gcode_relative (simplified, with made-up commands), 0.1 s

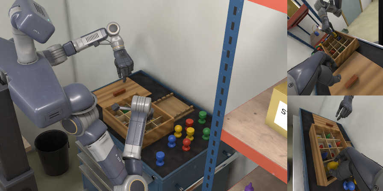R 396 -146 86, 1 1 -100, 71 71 2, 13, tips 15 28 125, 15 68 126, 7 44 64, -10 42 57, -22 41 52. L 532 154 128, 0 -3 -100, 22 97 -3, 18, tips 15 -24 124, 15 -70 125, 6 -43 74, -10 -40 66, -22 -39 59. Base. Camera -350 -1043 1090, 53 62 -58, 76 -65 0

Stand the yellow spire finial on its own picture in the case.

T1 G91 G1 X-0.7 Y-0.9 Z-7.5 A0.0 B0.0 C0.0 S0.0
T2 G91 G1 X0.0 Y0.0 Z0.0 A0.0 B0.0 C0.0 S18.0
